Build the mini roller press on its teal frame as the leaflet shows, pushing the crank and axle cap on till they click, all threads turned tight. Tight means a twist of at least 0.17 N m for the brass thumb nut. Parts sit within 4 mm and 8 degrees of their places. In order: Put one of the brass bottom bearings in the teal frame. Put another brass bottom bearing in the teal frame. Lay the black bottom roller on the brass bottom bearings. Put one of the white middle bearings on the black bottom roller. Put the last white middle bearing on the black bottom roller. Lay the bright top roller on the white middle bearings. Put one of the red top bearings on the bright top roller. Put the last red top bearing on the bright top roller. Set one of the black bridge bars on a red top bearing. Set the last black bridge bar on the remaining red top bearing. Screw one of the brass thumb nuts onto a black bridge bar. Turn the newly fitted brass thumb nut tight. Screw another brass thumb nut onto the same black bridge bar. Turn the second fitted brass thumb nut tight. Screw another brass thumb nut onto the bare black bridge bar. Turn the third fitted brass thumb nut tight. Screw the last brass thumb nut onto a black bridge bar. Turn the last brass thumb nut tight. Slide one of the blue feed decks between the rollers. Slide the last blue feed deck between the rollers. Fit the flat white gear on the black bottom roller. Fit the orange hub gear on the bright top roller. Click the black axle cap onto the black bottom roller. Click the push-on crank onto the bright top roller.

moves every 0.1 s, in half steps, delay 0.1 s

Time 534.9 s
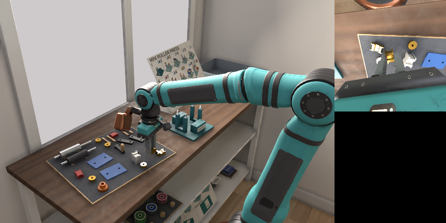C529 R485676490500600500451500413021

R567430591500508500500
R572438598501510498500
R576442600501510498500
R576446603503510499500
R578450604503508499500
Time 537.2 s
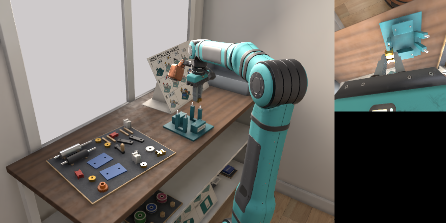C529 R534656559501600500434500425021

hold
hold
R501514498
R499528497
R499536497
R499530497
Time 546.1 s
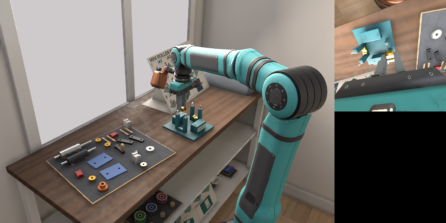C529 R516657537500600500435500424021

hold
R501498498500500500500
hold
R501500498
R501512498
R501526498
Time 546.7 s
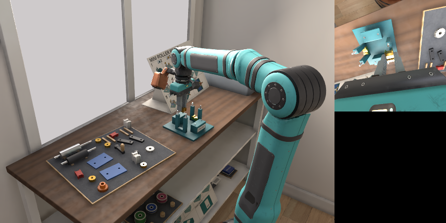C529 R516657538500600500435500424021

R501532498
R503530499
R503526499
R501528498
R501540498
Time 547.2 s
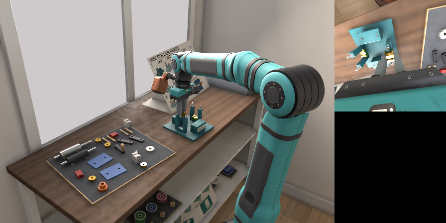C529 R516664538500600500435500424021

R500552500
R501560498
R501560498
R501552498
R501540498
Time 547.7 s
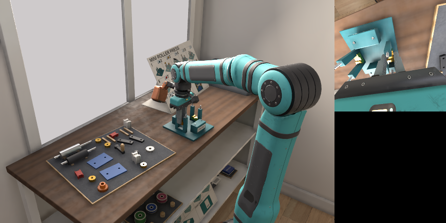C529 R516675538500600500435500424021

R501522498
hold
hold
R501500498500500500510
R501500498500500500508
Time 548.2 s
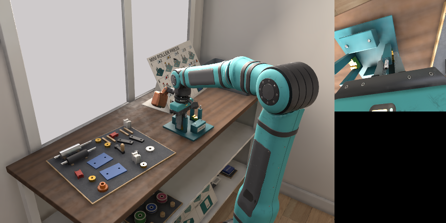C529 R516680538500600500435500424021

hold
hold
R501494498
R501472498
R501448498
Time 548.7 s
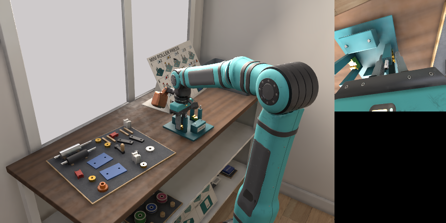C529 R516679538500600500435500424029

R501426498
R501416498
R499412497
R491410495500504500513
R466412480500518500500
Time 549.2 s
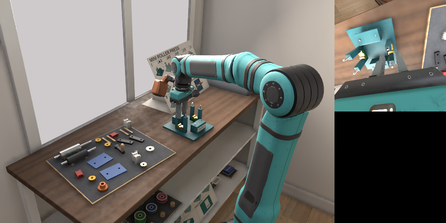C529 R516664538500600500435500424029

R435418464500534500500
R399432443500548500500
R376448431500558500500
R360468422500564500500
R354482421499566502500
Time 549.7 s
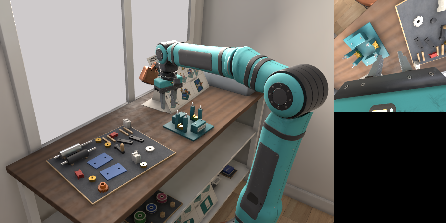C529 R498650529501600500415501447042

R352494420499566502500
R352502420499566502500
R353510418499566502500
R353514418499566502500
R353522418499566502500
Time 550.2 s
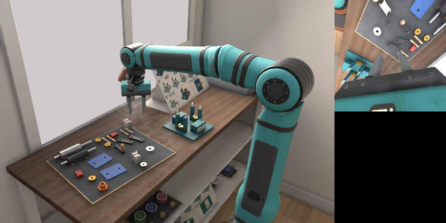C529 R464649510501600500400501498042

R352528420499566502500
R354536421499566502500
R356542422499566502500
R361552425499566502500
R368562429499564502500
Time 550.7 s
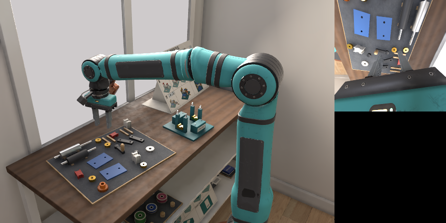C529 R436656495501600500409501541042

R388570439499556502500
R411574450499544502500
R442568468499528502500
R466558482
R486536492
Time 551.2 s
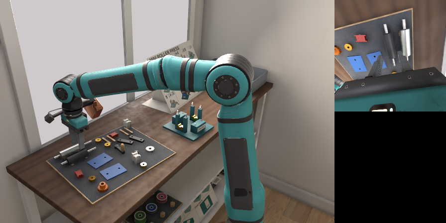C529 R415670484501600500428500570042

hold
hold
hold
hold
R504512500
R504524500500498500500
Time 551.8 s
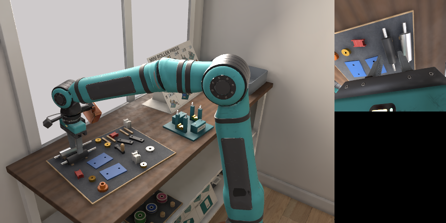C529 R414674483500600500429500570042

R504534500
R503532499
R503530499
R503528499
R503520499
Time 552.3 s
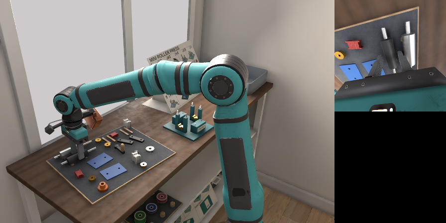C529 R414681483500600500428501569042

hold
hold
R500498500502500501460
R500498500502500501460
R500498500500500500460
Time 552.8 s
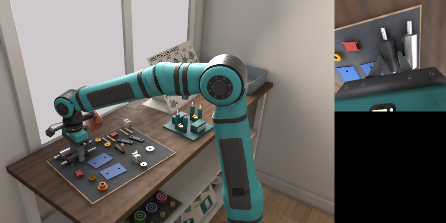C529 R414683483500600500428500570030

R502496501500500500500
hold
hold
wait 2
R506474501
R515452506
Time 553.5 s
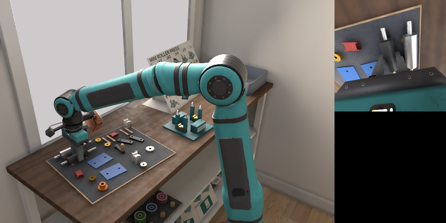C529 R414683483500600500428500570030

R541432522
R568426538
R594432553500498500500
R606440560
R613450564
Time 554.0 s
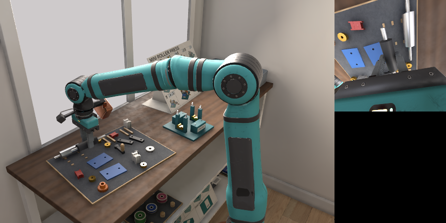C529 R426671490500600500428500569030

R616456566
R618462567500498500500
R618464567
R618468567
R618468567501498498500
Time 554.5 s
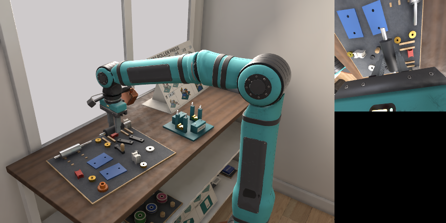C529 R450663505500600499427500568030

R618472567
R620472568501498498500
R620474568503498499500
R620476568
R621478567501498498500
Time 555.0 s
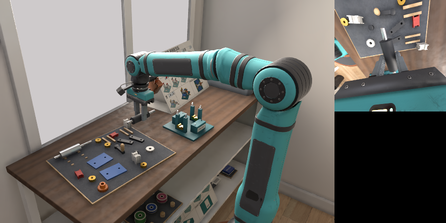C529 R475658520500600500426500567030

R621480567501498498500
R621480567
R620482568
R620486568500498500500
R620488568
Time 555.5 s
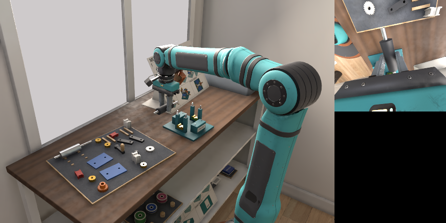C529 R501655534500600500425500566030

R615494565501498498500
R606498560
R585508545
R562514532
R535512519
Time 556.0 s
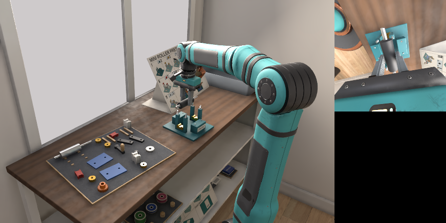C529 R523655547500600500425500566030

hold
hold
hold
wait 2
R502510497
R504528498
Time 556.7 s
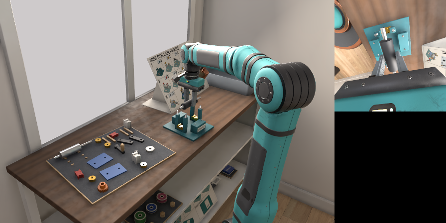C529 R526657549500600500425500566030

R504546498
R503554499
R501558498
R499558497
R500550496
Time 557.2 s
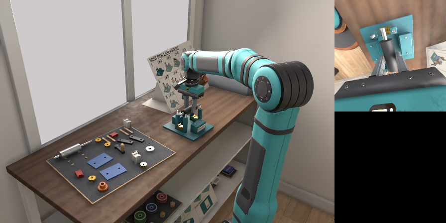C529 R526667549501600500425501566030

R502540497
R502528497
R501520498
R501518498
R501516498
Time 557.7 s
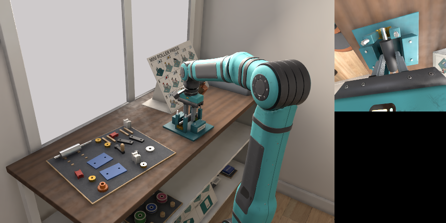C529 R526677549500600500425500566030

hold
hold
hold
R501500498500500500510
R501500498500500500508
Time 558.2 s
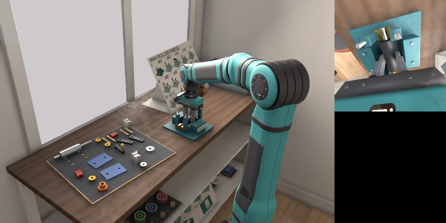C529 R526679549500600500425500566030

hold
hold
R499494497
R499474497
R501452498
R502430497
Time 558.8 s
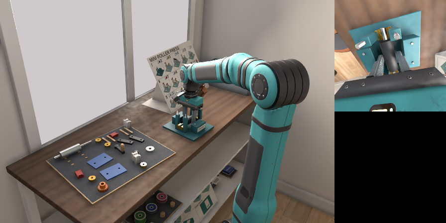C529 R526677549500600500425501566038

R501422498
R499420497
R492422498500496500495
R467436497500482500500
R436452495500464500500
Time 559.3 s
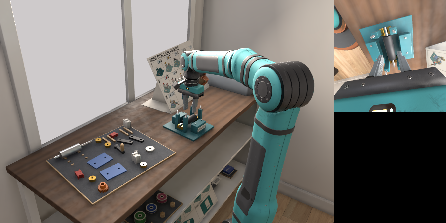C529 R525662549500600500424500565033

R397474493500444500500
R371488491499428502500
R354502491499418502500
R347510491499414502500
R346518490499412502500
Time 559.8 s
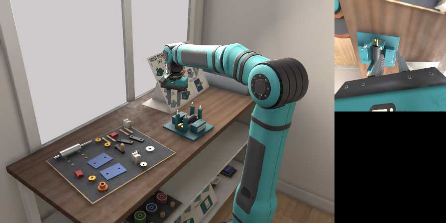C529 R504657548501600500405501530033

R344526489499412502500
R348534490499414502500
R354538491501416503500
R372544492501424503500
R393546493501436503500
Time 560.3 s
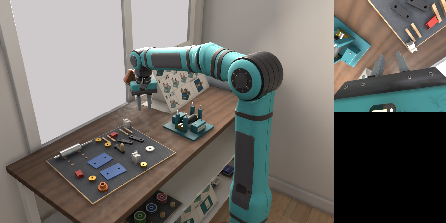C529 R472663547501600500406501467033

R423546492499458502500
R450540494499476502500
R476528497
hold
hold
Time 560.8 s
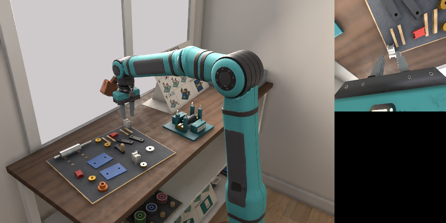C529 R456673546501600500421501439033

hold
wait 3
R500496496
hold
hold
hold
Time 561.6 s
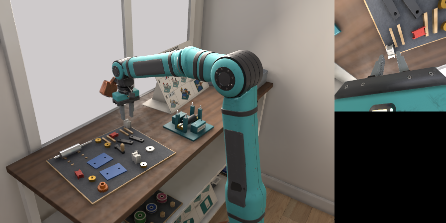C529 R455673545500600500421500439033

R499512497500502500500
R498526496
R498536496
R499534497
R501522498
R501510498
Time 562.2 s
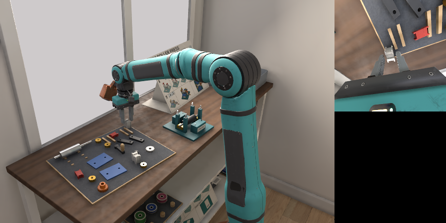C529 R455678545501600500420500440033

hold
R501498498502502501468
hold
hold
R502496497500500500500
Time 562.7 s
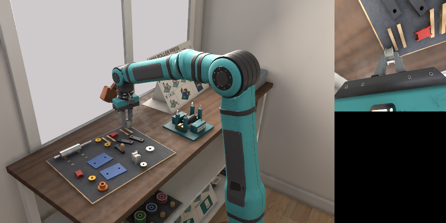C529 R455680545500600500420500440021

hold
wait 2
R505474499
R514450499
R544430505500496500500
R576428510500492500500
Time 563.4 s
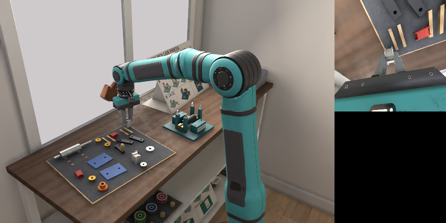C529 R456675545500600500420500440021

R602434516500490500500
R617440518500490500500
R624448517500490500500
R629452518501490498500
R631456519501490498500
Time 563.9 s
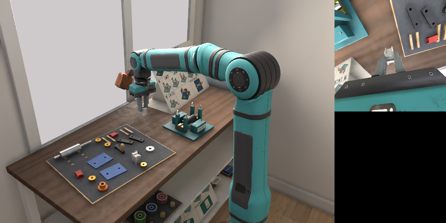C529 R476664549499600500424499435021

R632460520501490498500
R632464520501490498500
R632466520501490498500
R632470520501490498500
R632474520499490497500
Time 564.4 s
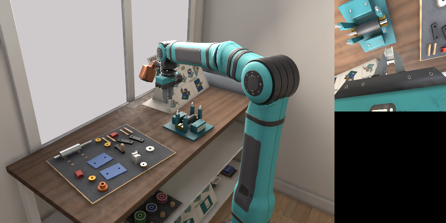C529 R506655554499600500429500429021

R629480518501490498500
R620488517501490498500
R597500513
R571508509
R541510505
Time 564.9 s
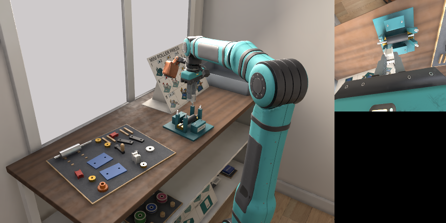C529 R529652558499600500434500425021

hold
hold
hold
hold
R499512497
R498524499
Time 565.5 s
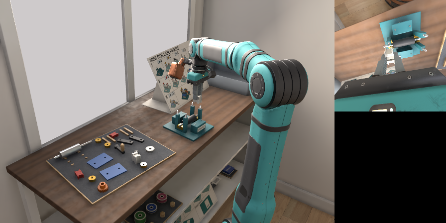C529 R534654559500600500434500425021

R498530499
R501526498
R502522497
R502520497
R501528498
